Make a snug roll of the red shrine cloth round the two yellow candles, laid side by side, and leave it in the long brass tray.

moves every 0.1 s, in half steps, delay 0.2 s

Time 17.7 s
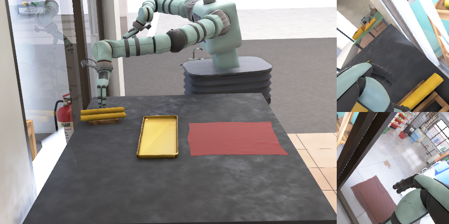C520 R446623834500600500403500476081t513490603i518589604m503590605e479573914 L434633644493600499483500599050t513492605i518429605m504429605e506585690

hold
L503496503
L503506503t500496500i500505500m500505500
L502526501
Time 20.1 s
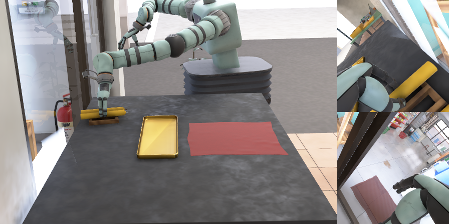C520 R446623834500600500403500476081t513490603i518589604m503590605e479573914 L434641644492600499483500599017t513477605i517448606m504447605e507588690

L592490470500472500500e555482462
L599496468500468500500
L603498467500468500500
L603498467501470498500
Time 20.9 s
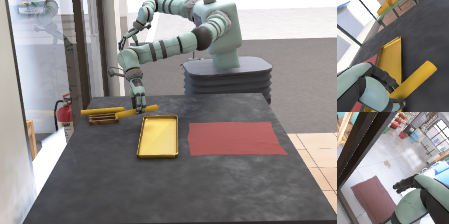C520 R446623834500600500403500476081t513490603i518589604m503590605e479573914 L473638630493600495445500584017t513477604i517448606m503447605e535579676

L599496468502468500500
L601496468500470498500
L601496468500470498500
L599496468500470500500
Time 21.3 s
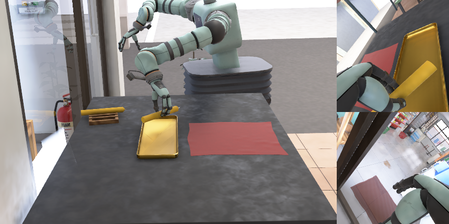C520 R446623834500600500403500476081t513490603i518589604m503590605e479573914 L495638623494600494427500568017t513477604i517448606m503447605e546572674

L599496468500470500500
L599496468500470498500
L599496468500470498500
L599496468500470500500
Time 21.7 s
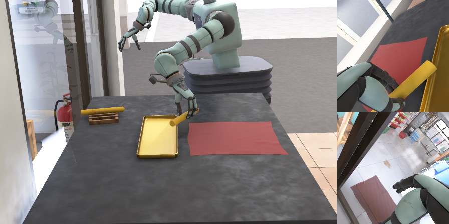C520 R446623834500600500403500476081t513490603i518589604m503590605e479573914 L517638615496600493413500550017t513477604i517448606m503447605e553566675

L599496468500470500500
L599496468500468500500
L599496468500470498500
L593500470500472498500
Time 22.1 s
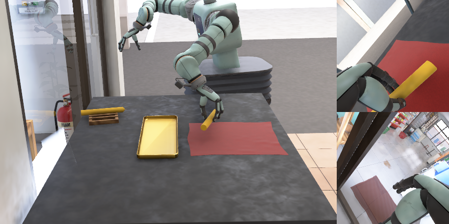C520 R446623834500600500403500476081t513490603i518589604m503590605e479573914 L539639607497600492404499528017t513477604i517448606m503447605e556565675

L588504473500472500500
L567516480500478500500
L537534491
L514540499
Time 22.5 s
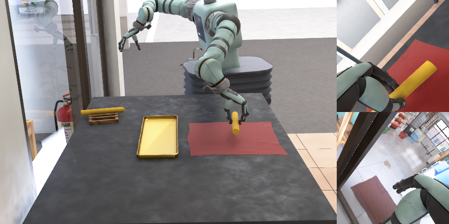C520 R446623834500600500403500476081t513490603i518589604m503590605e479573914 L558640600499600492400499507017t513477604i517448606m503447605e556574673

L502532501498500499500
L499518504
L501504504
hold
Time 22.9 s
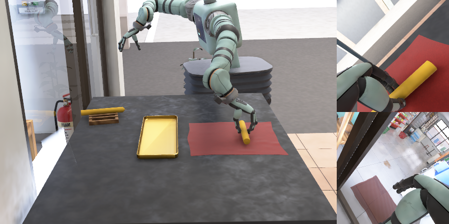C520 R446623834500600500403500476081t513490603i518589604m503590605e479573914 L561648599500600492400500504017t513477604i517448606m503447605e555580673

hold
hold
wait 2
L501492506
hold
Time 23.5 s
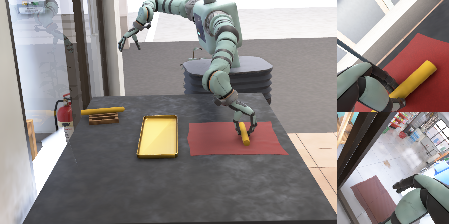C520 R446623834500600500403500476081t513490603i518589604m503590605e479573914 L561649599500600492400500504017t513477604i517448606m503447605e555580673

hold
hold
L502494501t501493499i500506499m500503499
Lt500499500i500501500m500501500
L503490503t500501500i500499500m500499500
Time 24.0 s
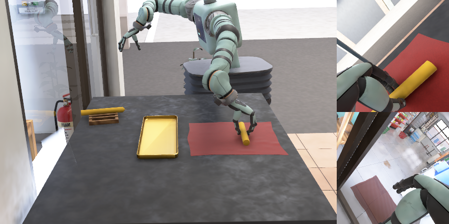C520 R446623834500600500403500476081t513490603i518589604m503590605e479573914 L561648600500600492400500504017t513477605i517448606m503447605e555579673

L501482504t500501500i500498500m500498500
L497460505t500501500i500498500m500497500
L486444511500502500500t500502500i500497500m500497500
L460452524500512500500t500507500i500491500m500492500
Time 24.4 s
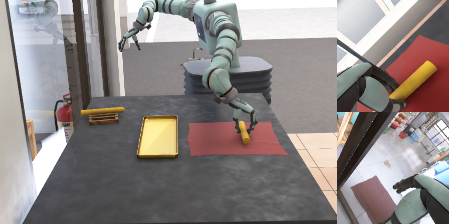C520 R446623834500600500403500476081t513490603i518589604m503590605e479573914 L561644600500600492400500504021t512479605i517446606m503445605e556576673

L434472534502522500500t500512500i500487500m500488500
L415484541500528500500t500512499i500486499m500487499
L406490545500530502500t500507499
L404492547500530502500t500503500m500495500
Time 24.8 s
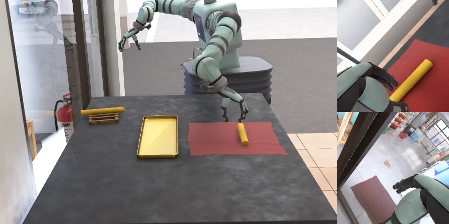C520 R446623834500600500403500476081t513490603i518589604m503590605e479573914 L547638606499600491402501519042t512489605i517434606m503434605e557564675

L404494547500528502500
L404492547502528500500
L404492547502530500500
L404494547500530502500
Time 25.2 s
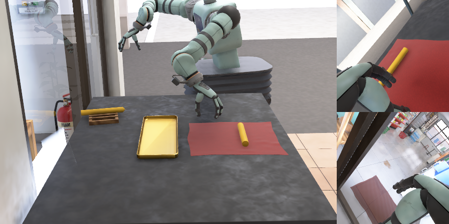C520 R446623834500600500403500476081t513490603i518589604m503590605e479573914 L526637616498600492408501540050t512492605i517429605m503429605e556562675

L404494547500530502500
L404492547500530502500
L404492547500528502500e462532497
L404494547500528500500e452534499
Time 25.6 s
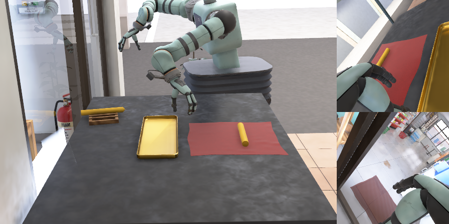C520 R446623834500600500403500476081t513490603i518589604m503590605e479573914 L504636626495600493420500560050t512492605i517429605m503429605e551567674

L404494547500530500500
L404492547500530500500
L406492547500530502500
L404492547500530502500
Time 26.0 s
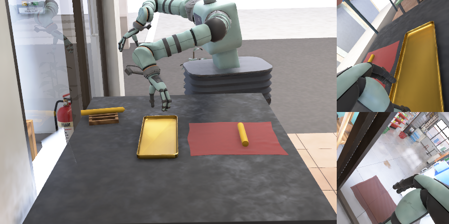C520 R446623834500600500403500476081t513490603i518589604m503590605e479573914 L482635637495600495436501577050t512492605i517429605m503429605e540575675

L404492547500530502500
L404494547500530502500
L406494547498530500500
L406492547498530500500
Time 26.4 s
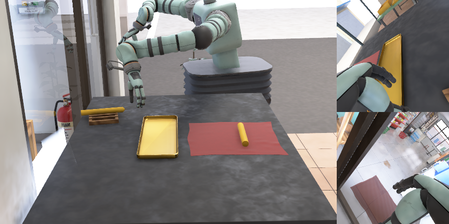C520 R446623834500600500403500476081t513490603i518589604m503590605e479573914 L460634647493600497455500589050t512492605i517429605m503429605e527582678

L404492547500530502500
L404492547500530502500
L412494546499528502500
L447494529499516502500
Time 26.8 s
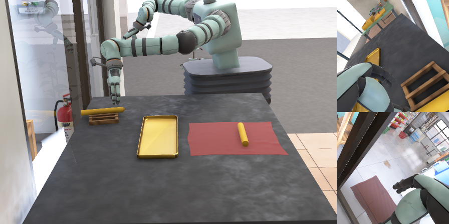C520 R446623834500600500403500476081t513490603i518589604m503590605e479573914 L438633657493600499476500597050t512492605i517429605m503429605e511587686

L486496510
hold
hold
hold
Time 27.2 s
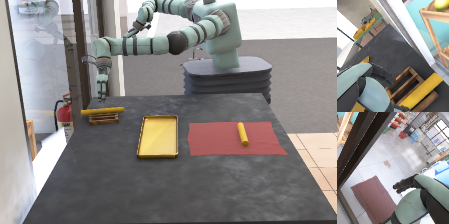C520 R446623834500600500403500476081t513490603i518589604m503590605e479573914 L431633660492600499483500599050t512492605i517429605m503429605e507588690

hold
hold
L502498501
hold
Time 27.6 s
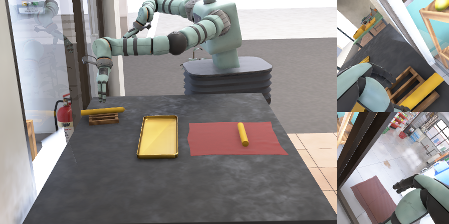C520 R446623834500600500403500476081t513490603i518589604m503590605e479573914 L431633660492600499483500599050t512492605i517429605m503429605e507588690

hold
hold
L502514501t500495500i500505500m500505500
L504532501
L504538501i500505500m500505500
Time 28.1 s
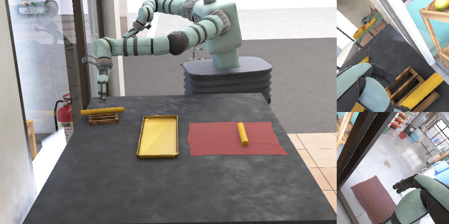C520 R446623834500600500403500476081t513490603i518589604m503590605e479573914 L431634660492600498483500599050t512492605i517429605m503429605e507588690

L502534500t500496500i500505500m500505500
L502524501t500496500i500505500m500505500
L503516503t500496500i500505500m500505500
L502514501t500495500i500505500m500505500
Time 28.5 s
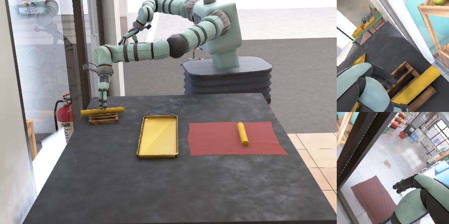C520 R446623834500600500403500476081t513490603i518589604m503590605e479573914 L431642660492600499483500599038t512486605i517436605m503435605e506592691

L502514501t500495500i500504500m500505500
Lt500495500i500504500m500505500
Lt500495500i500505500m500506500
Lt500494500m500505500
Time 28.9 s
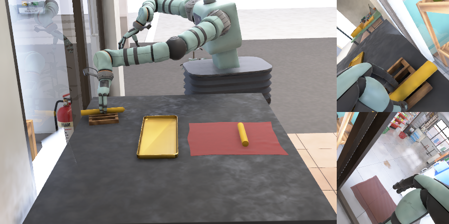C520 R446623834500600500403500476081t513490603i518589604m503590605e479573914 L431646660492600498483500599027t513481605i517441605m503441605e506593692

Lt500494500i500505500m500506500
L502496501t500499499i500505500m500501499
Lt500497499i500501500m500502499
Lt501492498i500502499m500502499
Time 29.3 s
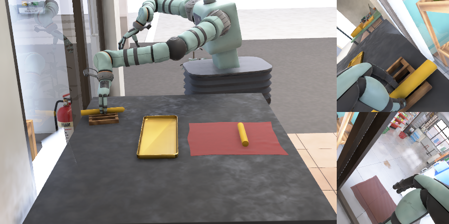C520 R446623834500600500403500476081t513490603i518589604m503590605e479573914 L431646660492600498483500599019t513477605i517446605m503446606e506593692

Lt501487497i500504498m500504499
L504492501t501486497i500506498
L506468501t501488497m500505498
L512446497i500507498
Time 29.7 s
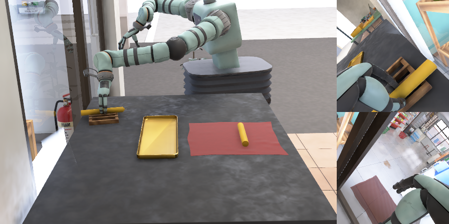C520 R446623834500600500403500476081t513490603i518589604m503590605e479573914 L431646660492600499483500599018t513476605i517446605m503446606e506593692

L538452487500492500500
L568470474500480500500e542478467
L588486465500474500500e555478462
L597494460501472498500
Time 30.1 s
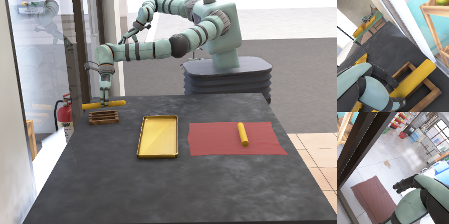C520 R446623834500600500403500476081t513490603i518589604m503590605e479573914 L437638658492600498479500598017t513476605i518446605m503446606e513588686

L601498457501472498500
L601498457500472500500
L601498459500472500500
L603496459502472500500
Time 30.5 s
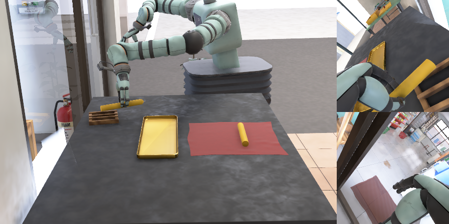C520 R446623834500600500403500476081t513490603i518589604m503590605e479573914 L458637648492600496459500591017t513476605i518446605m503446606e528583678

L601496457501472498500
L601498457500470498500
L601498457500470500500
L601496459500472500500
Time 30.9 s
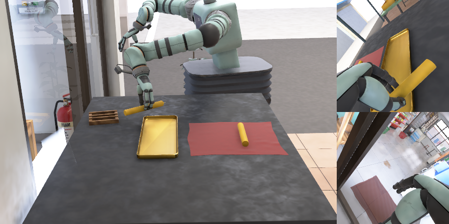C520 R446623834500600500403500476081t513490603i518589604m503590605e479573914 L479637639493600495441500581017t513476605i518446605m503446606e542575674

L599496460500472498500
L599496460500472498500
L599496460500472500500
L599496460500472500500
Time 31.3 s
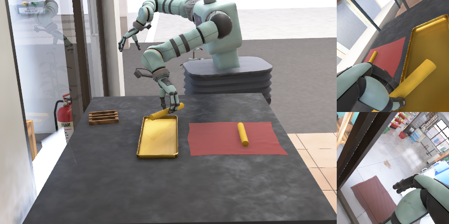C520 R446623834500600500403500476081t513490603i518589604m503590605e479573914 L501638629495600494425500566017t513476605i518446605m503446606e552566675

L599496458500472500500
L599496458500474498500t499489497m501505498
L601496459500474498500
L599496460500472500500
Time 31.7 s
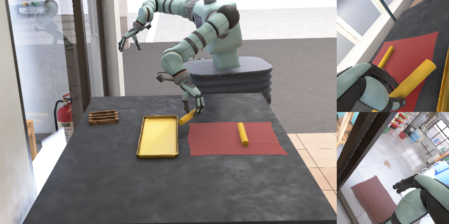C520 R446623834500600500403500476081t513490603i518589604m503590605e479573914 L523638620496600493413500549017t513476605i518446605m503446606e557559676

L599496460500472500500
L599496460500472498500
L599496460500472498500
L597498460500472500500
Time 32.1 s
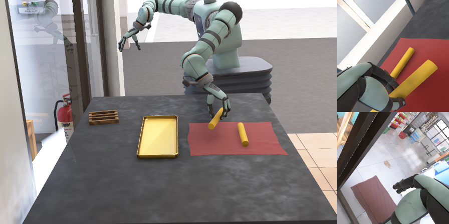C520 R446623834500600500403500476081t513490603i518589604m503590605e479573914 L545638610497600493404500529017t512476605i518446605m504446606e559559676

L592500462498474500500
L583508468498476499500
L555524481500484498500
L525540492
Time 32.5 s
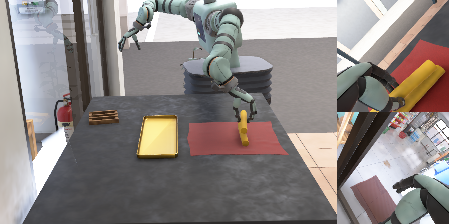C520 R446623834500600500403500476081t513490603i518589604m503590605e479573914 L566639601499600492400499509017t512476605i518446605m504446606e559569674

L508538500t501489497
L503528503
L501512504
L500500502
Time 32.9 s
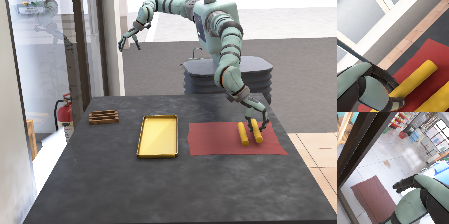C520 R446623834500600500403500476081t513490603i518589604m503590605e479573914 L571647599500600493400500504017t512476605i518446605m504446606e558578673

hold
hold
hold
hold
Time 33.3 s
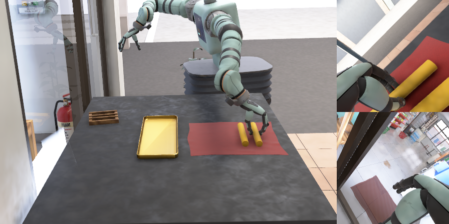C520 R446623834500600500403500476081t513490603i518589604m503590605e479573914 L571649599500600492400500504017t512476605i518446605m504446606e558579673

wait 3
R502500500t500505501i500495501m500494500 L501494504t501494499i500504499m500503499
R503502495t500511501i500489501m500489500 L501492504t501500500i500501500m500501500
R503504495500502500500t500511501i500488501m500488500 L503488503t500501500i500499500m500499500
R501504496t500513500i500488500m500488500 L505480503t500501500i500498500m500498500
R501504496t500511500i500489500m500488500 L505466503t499501500i500497500m500497500
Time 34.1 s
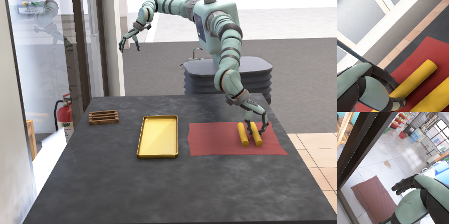C520 R446624833500600500403500477068t513499605i518579606m503580605e478574913 L571648599500600492400500504019t513477605i518445605m504445606e558578673

R503504495t500512500i500489500m500488500 L497456507t500504500i500496500m500496500
R503504495t500513500i500489500m500488500 L467452526500506500500t500505500i500496500m500495500
R503504495500502500500t500505500i500498500m500499500 L435456546500512500500i500497500
R501504498t501514498i500492499m500496499 L432470549502522500500
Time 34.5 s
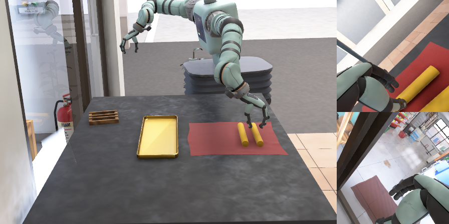C520 R446625831500600500403500477041t513512605i518566606m503566605e476575912 L568640601500600492400500506026t513480605i518441605m504441606e559568674

R501504496t500501500i500497500m500496500 L441484545502532500500
R503502493t500504499i500495499m500497499 L442490543502534500500
R503502493t501513497i500489498m500493499 L437492546502534500500
R503504495498502500500t500501500i500498500m500499500 L430494550502536500500
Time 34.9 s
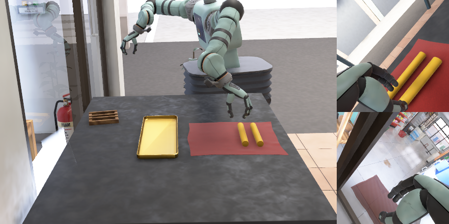C520 R446627830500600500402500478030t513519604i518560605m504562605e475576910 L554636611499600493404501527030t513482605i518440605m504439606e560554678

R503504495t500508499i500495499m500497500 L425494555504536499500
R503504495500502500500t499492502i500506501m500502501 L421492558504534499500
R503504495 L421492558502536500500e504496501
R503502495 L419494558502536500500
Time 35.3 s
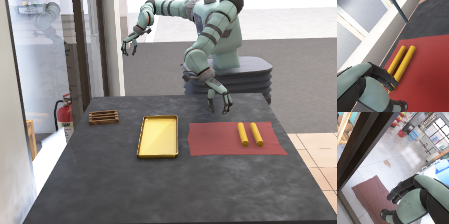C520 R446628828500600500402500479019t513525603i518555604m504559605e474577908 L537635623499600494415502552030t513482605i518440605m504439606e560548681

R503502495 L419494558502536500500
R503504495 L419494558502534500500
R501504496500502500500 L420492560504534499500
R501504496 L420492560504536499500
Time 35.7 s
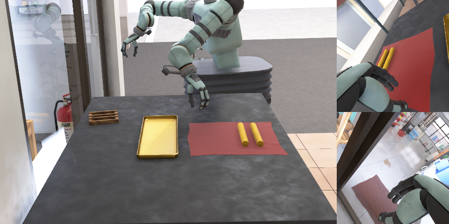C520 R447629827500600500402500480029t513519605i518560605m503561605e473578907 L518634635499600496432502573030t513482605i518440605m504439606e560549680

R503504495 L419494558502536500500
R503504495 L419494558502534500500
R503502493 L424494559502534500500
R503502493500502500500 L427494565502536500500
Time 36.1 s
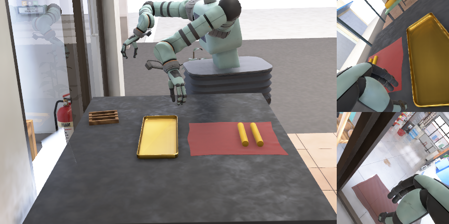C520 R447631825500600500402500480029t513518605i518560605m503561605e472579905 L500634648499600498454502589030t513482605i518440605m504439606e556557677

R503504495 L432496568502536500500
R503504495 L439496570502536500500
R503504495498502500500 L441496574502536500500
R501504496 L448498576502536500500
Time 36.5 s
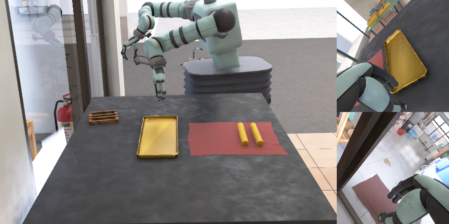C520 R447632824500600500402501481029t513518605i518560605m503561605e471580903 L484633662500600499480501598030t513482605i518440605m504439606e551567675

R501502496 L455500577502536501500
R503502495 L461500577500536502500
R503504495 L466500580500536500500
R503504495500502500500 L470500583500536500500
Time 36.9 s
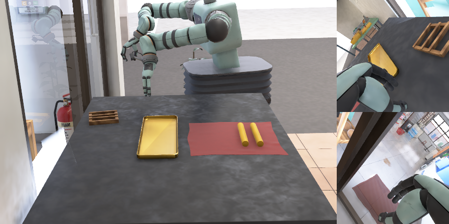C520 R447633822500600500402500482029t513518605i518560605m503561605e470581901 L473634679500600500508500600030t513482605i518440605m504439606e543575674

R503504495 L475502586502536500500
R503504493 L480502589502536500500
R503504493 L482502591500536502500
R503502495500502502500 L485502592500536502500
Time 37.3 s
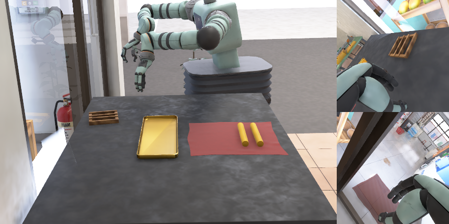C520 R447635820500600500401500483029t513518605i518560605m503561605e469583899 L467635698501600500535500594030t513482605i518440605m504439606e536583676

R503502495 L485504592502536500500
R503504495 L485504592502536500500
R503504495 L485504592500536500500
R503502495 L485502594500536500500
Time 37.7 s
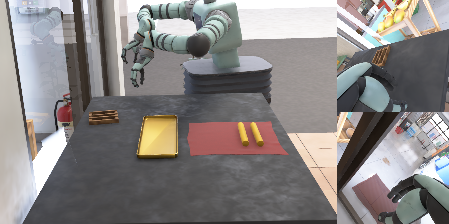C520 R447636819500600500401500484029t513518605i518560605m503561605e468584898 L463636718500600500560500580030t513482605i518440605m504439606e526590680

R503502493500502500500 L487502593502536500500
R503504493 L487502592502536501500
R503504493 L487504592500538502500
R503504495 L485504592500538500500
